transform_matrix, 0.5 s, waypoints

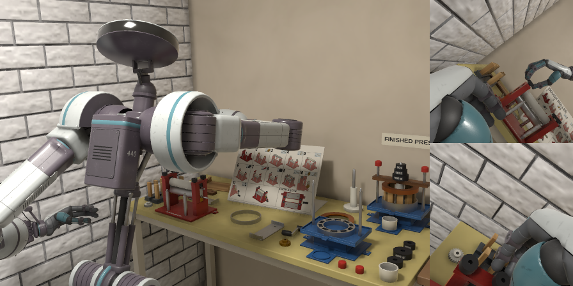R 549 259 181, 0 4 -100, 18 98 4, 27, tips 21 34 153, 34 80 155, 9 83 154. L 135 369 82, 46 -89 -4, -89 -46 -3, 60, tips 21 -18 153, 30 -98 155, 6 -98 154. Base. Camera -933 -864 675, 84 50 -20, 51 -86 -5
right matrix: -0.984 0.181 -0.003 0.549 0.180 0.983 0.039 0.259 0.010 0.038 -0.999 0.181; gripper: 0.027; thumb: 0.021 0.034 0.153; index: 0.034 0.080 0.155; middle: 0.009 0.083 0.154
left matrix: -0.010 -0.889 0.458 0.135 -0.055 -0.457 -0.888 0.369 0.998 -0.034 -0.044 0.082; gripper: 0.060; thumb: 0.021 -0.018 0.153; index: 0.030 -0.098 0.155; middle: 0.006 -0.098 0.154
base: 0.000 0.000 0.000

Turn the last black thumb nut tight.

right matrix: -0.984 0.180 0.001 0.540 0.180 0.984 -0.002 0.256 -0.002 -0.001 -1.000 0.181; gripper: 0.028; thumb: 0.021 0.033 0.153; index: 0.034 0.082 0.155; middle: 0.009 0.082 0.154
left thumb: 0.022 -0.018 0.153
